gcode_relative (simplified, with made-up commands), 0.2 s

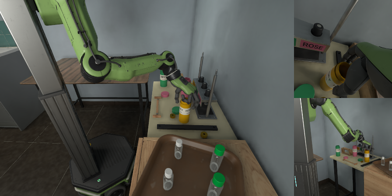R 412 -457 885, 0 0 -100, 45 -89 0, 64, tips 15 7 124, 24 86 126, 7 86 126, -10 40 66. Base. Camera -9 -865 1292, 40 74 -55, 86 -50 -6

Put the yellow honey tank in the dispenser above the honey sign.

G91 G1 X-0.1 Y-0.1 Z-0.5 A0.0 B0.0 C0.0 S62.3
M100 (thumb) 0.0 3.0 0.0
M100 (index) 0.0 -2.0 0.0
M100 (middle) 0.6 -1.6 0.2
